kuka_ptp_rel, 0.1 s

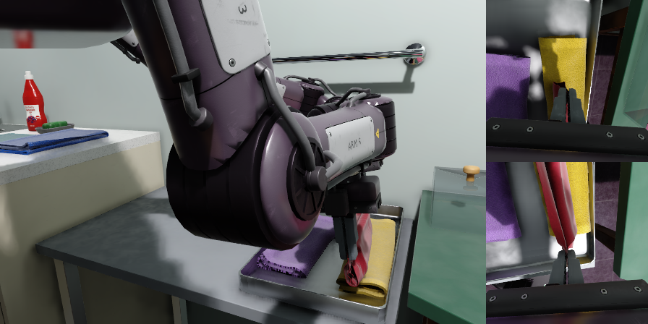R joints 13 1 -23 81 -57 -92 51, 451 -71 811, 7 -12 -99, 47 -87 14, 3. L joints 45 -2 -16 32 -40 -56 -101, 645 50 812, 16 -25 -96, 43 -85 29, 3. Torso joints 821. Base. Camera 21 -429 1104, 53 81 -25, 83 -55 -4

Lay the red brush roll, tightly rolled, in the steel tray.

R: PTP_REL {A1 0.18, A2 0.29, A3 -0.13, A4 -0.27, A5 0.11, A6 0.42, A7 -0.03}
R: GRIP(4.3)
L: PTP_REL {A1 -0.04, A2 -0.02, A3 0.01, A4 -0.21, A5 0.25, A6 0.62, A7 -0.31}
L: GRIP(4.3)
